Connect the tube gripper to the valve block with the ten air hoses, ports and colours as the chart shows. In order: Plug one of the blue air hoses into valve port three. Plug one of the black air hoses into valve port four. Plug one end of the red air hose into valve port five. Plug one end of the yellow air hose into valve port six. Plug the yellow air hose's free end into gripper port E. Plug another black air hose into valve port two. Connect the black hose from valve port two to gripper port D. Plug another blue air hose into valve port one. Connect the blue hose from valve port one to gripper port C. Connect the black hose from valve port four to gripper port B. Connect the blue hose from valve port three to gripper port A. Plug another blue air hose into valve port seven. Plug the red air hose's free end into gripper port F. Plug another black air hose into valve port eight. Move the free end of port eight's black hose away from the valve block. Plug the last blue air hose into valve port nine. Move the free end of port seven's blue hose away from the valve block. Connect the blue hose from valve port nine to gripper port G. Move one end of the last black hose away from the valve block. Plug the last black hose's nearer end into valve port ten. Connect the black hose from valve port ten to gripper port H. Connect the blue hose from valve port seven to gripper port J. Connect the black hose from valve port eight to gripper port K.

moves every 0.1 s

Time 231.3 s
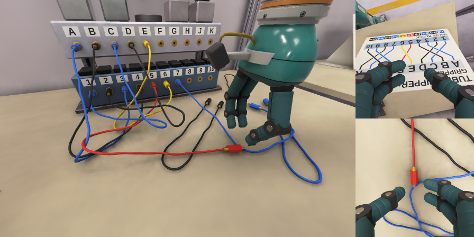C535 R530538289500600500485500599026t500477646i512521646m488521647e597446298 L383461222500600500400500494026t500522646i512479647m488479647e385437155 E480535

R493519498500502498500t500505498i500498499m500497499
R493524499500502498500t500503500i500497500m500497500
R495521499500502499500t500505498i500497499m500496499e485511508
R498514499t500511497i500492498m500492498
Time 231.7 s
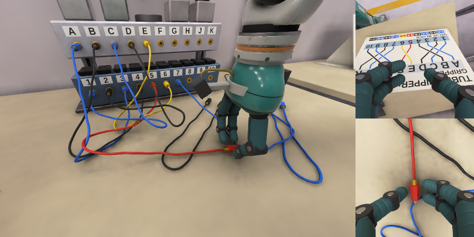C535 R528547288503600500488501599020t500481645i512519646m488518646e590451302 L383461222500600500400500494026t500522646i512479647m488479647e385437155 E480535

R500507500t500501500i500499500m500499500
Rt500504499i500497500m500496500
Rt500498501i500501501m500502501
Rt500506498i500496499m500496500
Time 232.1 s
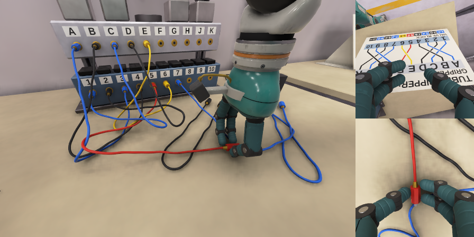C535 R528548289503600501489499599013t500486644i512515645m488516645e589451302 L383461222500600500400500494026t500522646i512479647m488479647e385437155 E480535

Rt500513495i500491497m500491498
Rt500515493i500488496m500488497
Rt500513494
hold
